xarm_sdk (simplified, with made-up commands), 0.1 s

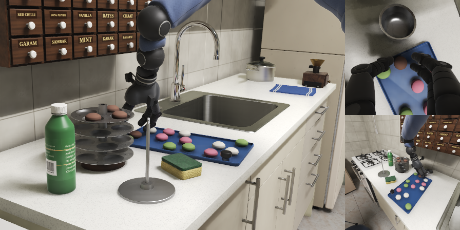R 709 -583 951, 22 -40 -89, -73 -67 12, 43, tips 0 -34 177, 15 32 178, -15 32 178. Camera 501 608 1307, 7 -96 -25, -100 -9 4
arm.set_servo_cartesian([708.7, -583.1, 950.8, 172.0, -25.8, -43.7])
arm.set_gripper_position(241)
arm.move_thumb(0.0, -33.8, 176.7)
arm.move_index(15.2, 31.9, 178.4)
arm.move_middle(-15.2, 31.7, 178.4)

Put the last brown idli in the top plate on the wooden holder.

arm.set_servo_cartesian([701.6, -586.2, 946.7, 172.1, -25.9, -43.7])
arm.set_gripper_position(242)
arm.move_thumb(0.0, -33.5, 176.6)
arm.move_index(15.2, 32.1, 178.4)
arm.move_middle(-15.2, 32.3, 178.4)
